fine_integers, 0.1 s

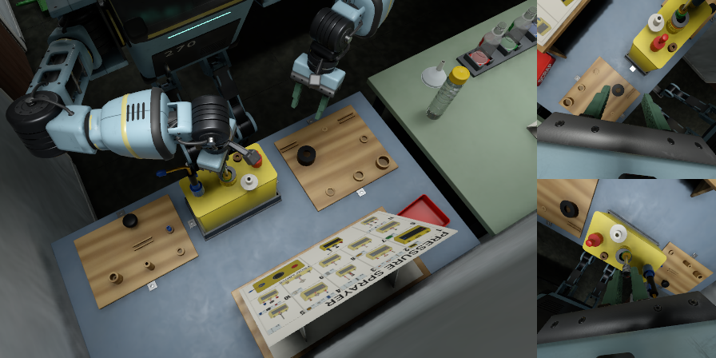R 490 -111 323, -9 4 -100, 69 -72 -9, 16. L 458 139 313, 17 -30 -94, -87 -50 0, 56. Base. Camera 895 -215 1141, -35 20 -92, 49 87 0
49021,-11094,32321,-28457,-11532,1053,1627,45776,13883,31332,25343,-14702,4439,5587,0,0,0

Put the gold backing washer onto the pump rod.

49020,-11094,31820,-28465,-11529,1046,1267,45785,13857,31348,25344,-14702,4439,5587,-4,-1,1
